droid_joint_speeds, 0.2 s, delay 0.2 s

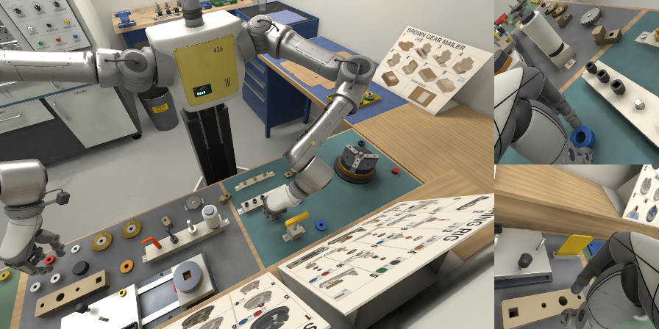R joints 51 112 -71 107 -112 49 -108, 474 -614 169, 0 1 -100, 71 -70 0, 10, tips 16 33 135, 17 71 136, 7 47 81, -11 43 71. L joints 76 38 -86 95 108 -44 -47, 583 -8 26, 0 0 -100, 26 97 0, 14, tips 15 -29 134, 16 -71 135, 7 -47 74, -11 -44 65. Torso joints 770. Camera 897 -240 732, -60 27 -75, 47 88 -6

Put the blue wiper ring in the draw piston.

[0.01, 0.01, 0.01, 0.01, 0.02, 0.02, -0.02, 0.90, 0.000, 0.000, 0.000, 0.000, 0.000, 0.000, 0.000, 0.000, 0.000, 0.000, 0.000, 0.000, 0.16, 0.32, -0.02, 0.27, 0.15, 0.00, 0.08, 1.00, 0.000, 0.000, 0.000, 0.000, 0.000, 0.000, 0.000, 0.000, -0.010, 0.000, -0.003, -0.005, -0.010]
